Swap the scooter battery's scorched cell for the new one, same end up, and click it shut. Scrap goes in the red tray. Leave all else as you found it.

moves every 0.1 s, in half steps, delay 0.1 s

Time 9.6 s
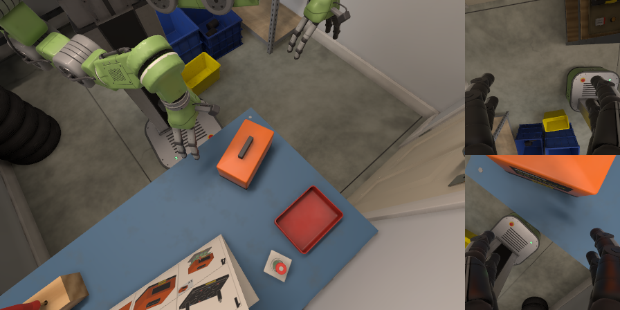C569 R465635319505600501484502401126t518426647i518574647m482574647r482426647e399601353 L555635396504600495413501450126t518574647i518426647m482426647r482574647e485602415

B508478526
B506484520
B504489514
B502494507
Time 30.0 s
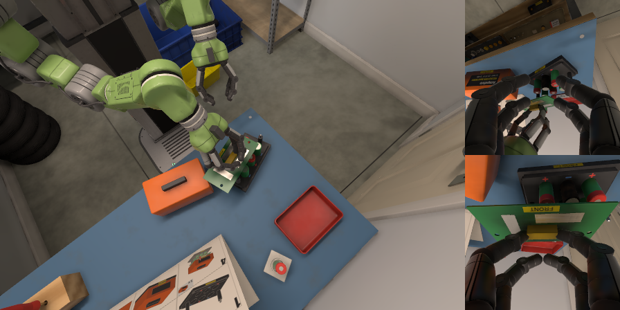C569 R487633292548582468555500583034t518475647i518526647m482510642r482490642e395616343 L484632340515582445597500526034t518525647i518475647m482475646r482525646e438625425

R406484413500512500500i500483496m500502501r500498501 L553516405
R404486413500512502500i500483495r500500499 L551516409498500498500
R402488415500512502500t500512496i500481494m500498499r500502499 L538512428
R400490417500512500500 L525508451498500498500
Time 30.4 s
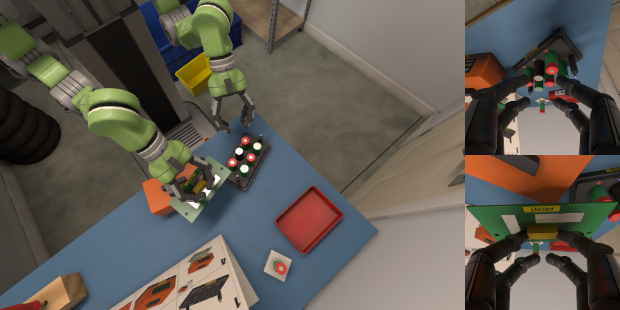C569 R467630273545582464562500578035t518475647i518526647m482512643r482489642e386616339 L495636320515582445597500526034t518525647i518475647m482475646r482525646e449626409

R400494419500512500500 L511504479
R402496417500514502500t500513496r500501500
R402498417500514502500 L498498502
R402500419498512500500
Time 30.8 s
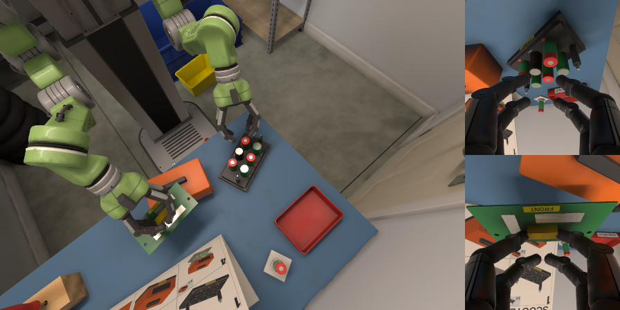C569 R448630257542582461569499573034t518475647i518526647m482510642r482491642e382616336 L496636318515582445597500526034t518525647i518475647m482475646r482525646e451626406

R404502419498512500500
R408508423500512502500
R417538438500514502500
R432570454498514502500
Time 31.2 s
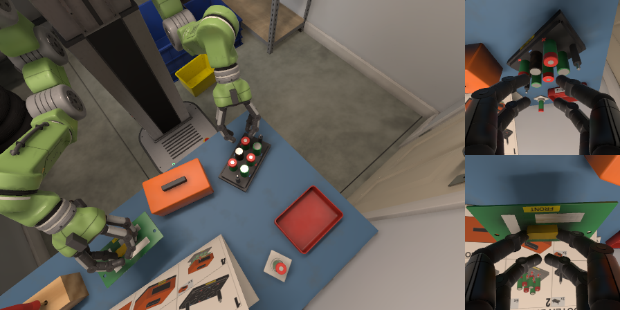C569 R425634238538582458575499566034t518475647i518526647m482510642r482491642e376616330 L496636317515582445597499526034t518525647i518475647m482475646r482525646e451626406

R453594476498514500500
R470604492498512500500t500512497i500482495m500501501r500499501
R484592501498508502500 Le509516486
R494570504t500509497i500487496r500499500 Le509516486
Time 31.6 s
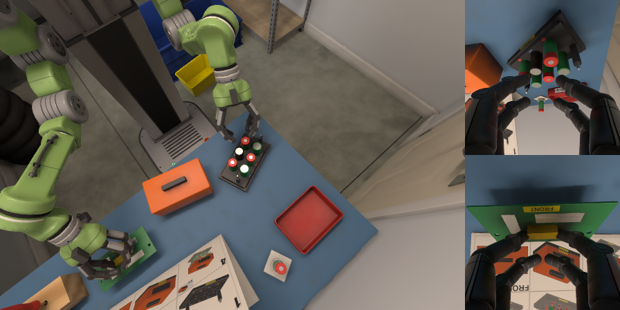C569 R417652234535582455580499560035t518475647i518526647m482510642r482490643e373622333 L496636317515582445597499526034t518525647i518475647m482475646r482525646e451626407

R500548504t500503499i500495499m500499499r500500499
R500530504t500499500i500501500m500500499
R500512502t500499500i500501500m500501499r500499500
R500502502t500499500i500502500m500503500r500498500
